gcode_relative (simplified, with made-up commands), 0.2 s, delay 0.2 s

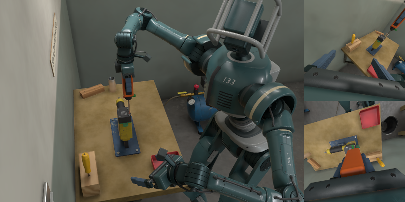R 410 -211 384, -1 -1 -100, 26 97 -1, 42. L 516 188 337, 34 -80 -50, -92 -40 1, 110. Base. Camera 808 826 1147, -35 -71 -61, -89 45 -1

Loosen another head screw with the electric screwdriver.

T1 G91 G1 X12.1 Y-3.2 Z9.8 A0.0 B0.0 C0.0 S31.7
